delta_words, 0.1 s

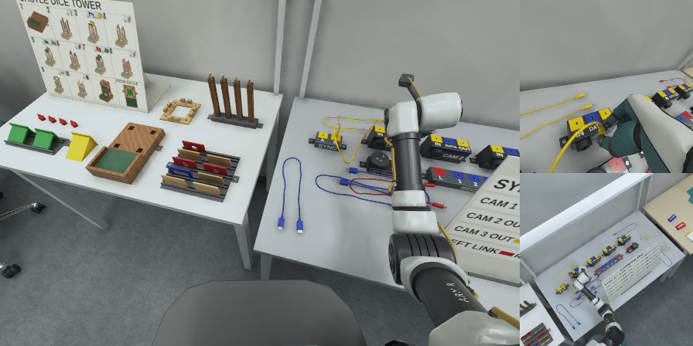R 428 500 508, -17 94 30, 87 -1 50, 0, tips 15 36 125, 16 57 126, 7 45 63, -10 43 56, -22 41 51. Base. Head -1 51. Camera 1395, 0 82 57, 100 0 0

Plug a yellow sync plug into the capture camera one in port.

R left 14 up 8 away 45 tipaway 9 tipleft 6 close 1t502516494i503484494m500500500r500500500l500500500
